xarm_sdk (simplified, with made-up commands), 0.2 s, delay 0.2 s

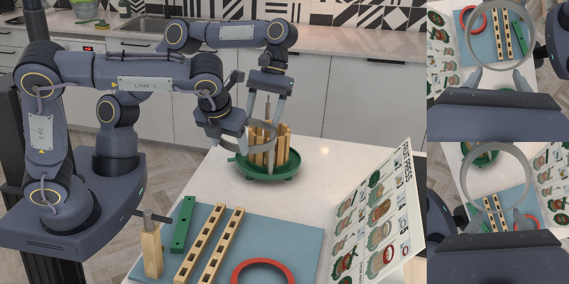R 501 -103 293, 14 39 -91, 94 -33 0, 68. L 554 50 293, -13 -39 -91, -95 32 0, 68. Base. Camera 678 -954 789, -22 85 -49, 97 24 -1
right.set_servo_cartesian([500.7, -102.6, 292.8, 180.0, -24.7, 70.8])
right.set_gripper_position(529)
left.set_servo_cartesian([553.7, 50.3, 293.2, -180.0, -24.4, -108.6])
left.set_gripper_position(529)
base.move(0.0, 0.0, 0.0)

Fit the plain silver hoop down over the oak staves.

right.set_servo_cartesian([501.9, -100.8, 293.1, 179.9, -25.2, 70.9])
right.set_gripper_position(526)
left.set_servo_cartesian([552.6, 46.8, 293.4, -180.0, -24.9, -109.0])
left.set_gripper_position(526)
base.move(1.1, 4.3, 0.0)
